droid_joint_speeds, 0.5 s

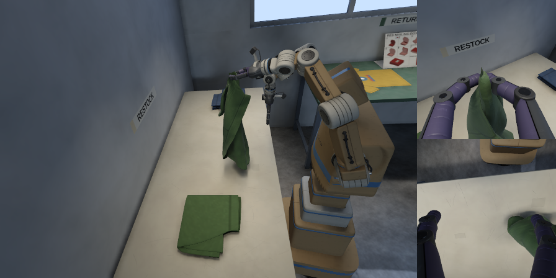R joints 153 15 -122 99 -70 54 77, 366 -184 1032, 0 0 -100, 0 100 0, 126, tips 0 -74 146, 0 74 147. L joints 164 3 -110 60 -56 20 -124, 518 41 1380, 88 -33 -34, -34 -94 1, 0, tips 0 4 146, 0 -13 147. Torso joints 376. Base. Camera 351 953 1790, 26 -73 -63, -96 -24 -11

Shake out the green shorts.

[0.00, 0.00, 0.00, 0.00, 0.00, 0.00, 0.00, 0.00, 0.000, 0.000, 0.000, 0.000, 0.000, 0.000, 0.00, 0.00, 0.00, 0.00, 0.00, 0.00, 0.00, 1.00, 0.000, 0.000, 0.000, 0.000, 0.000, 0.000, 0.000, 0.000, 0.000, 0.000]
